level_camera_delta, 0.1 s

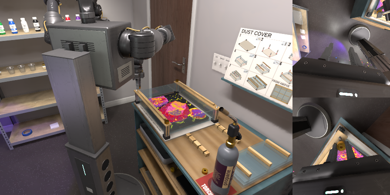R -77 597 1264, 0 100 0, 28 0 96, 25. L -351 285 1395, 0 100 0, 44 0 -90, 50. Base. Camera 1588, -2 48 88, 100 3 0

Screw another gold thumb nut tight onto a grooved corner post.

R498501500500500500490 L500500500 B500500500
